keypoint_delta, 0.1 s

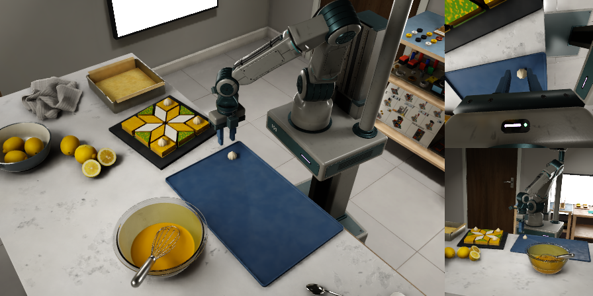R 19 935 1083, 0 100 0, 86 0 51, 34. Base. Camera 1004, 0 67 74, 100 -1 0

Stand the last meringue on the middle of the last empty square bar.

R519512480500499500500499500 B500500500
